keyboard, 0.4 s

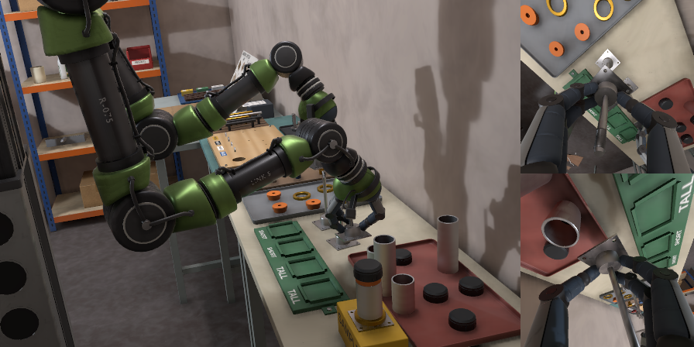R 140 502 1071, -3 90 43, -97 -12 19, 19, tips 0 -18 144, 12 24 147, -12 12 144. L 97 416 1273, -2 100 1, 85 2 -52, 24, tips 0 20 144, 12 -21 146, -12 -20 146. Base. Camera 1439, -3 33 94, 99 10 0

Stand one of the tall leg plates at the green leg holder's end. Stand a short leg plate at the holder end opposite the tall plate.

R> a46 f8 s55 e1 x15 thumb 0 -2 1 index 0 2 1 middle 0 2 1 L> a62 f57 s13 e7 x14
